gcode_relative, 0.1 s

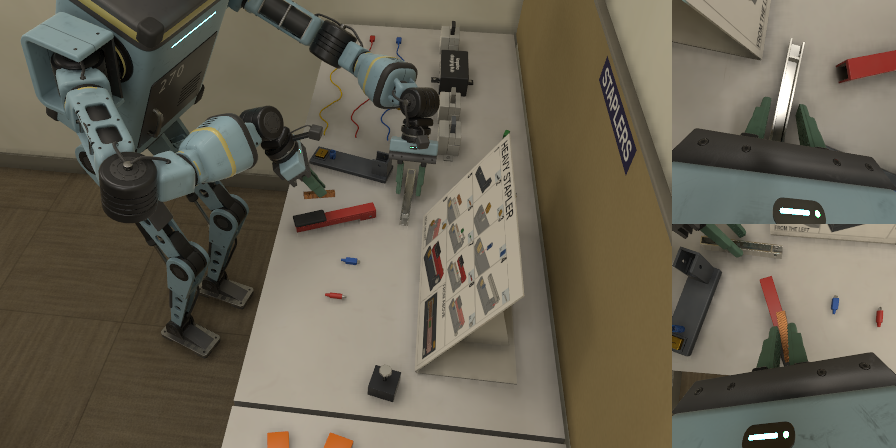R 519 -109 114, 51 23 -83, 56 -82 12, 12. L 669 65 26, 13 -46 -88, -96 -28 1, 36. Base. Camera 1010 -1040 1087, -30 63 -72, 90 44 0

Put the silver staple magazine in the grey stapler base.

T1 G91 G1 X0.0 Y0.0 Z0.0 A0.0 B0.0 C0.0 S7.3
T2 G91 G1 X0.4 Y-0.2 Z-2.7
